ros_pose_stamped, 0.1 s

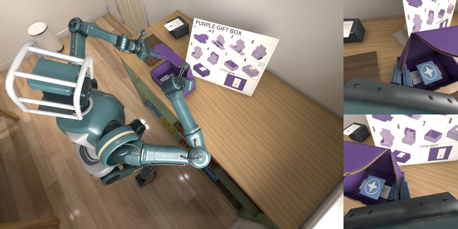R 498 -130 984, 68 27 -68, 45 -89 10, 2. L 493 125 984, 69 -26 -68, -43 -90 -10, 2. Base. Camera 145 -550 1698, 21 41 -89, 77 -63 -11
right_pose: {position: {x: 0.4977, y: -0.1301, z: 0.9841}, orientation: {x: -0.888, y: -0.234, z: -0.394, w: 0.048}}
right_gripper: {position: 0.0021}
left_pose: {position: {x: 0.4933, y: 0.1246, z: 0.9837}, orientation: {x: 0.888, y: -0.222, z: 0.399, w: 0.046}}
left_gripper: {position: 0.0021}
base: {forward: 0.0000, left: 0.0000, turn_left: 0.000}

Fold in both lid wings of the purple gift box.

right_pose: {position: {x: 0.4934, y: -0.1206, z: 0.9829}, orientation: {x: -0.898, y: -0.158, z: -0.408, w: 0.031}}
right_gripper: {position: 0.0002}
left_pose: {position: {x: 0.4902, y: 0.1158, z: 0.9816}, orientation: {x: 0.899, y: -0.150, z: 0.410, w: 0.028}}
left_gripper: {position: 0.0000}
base: {forward: -0.0001, left: -0.0002, turn_left: 0.000}
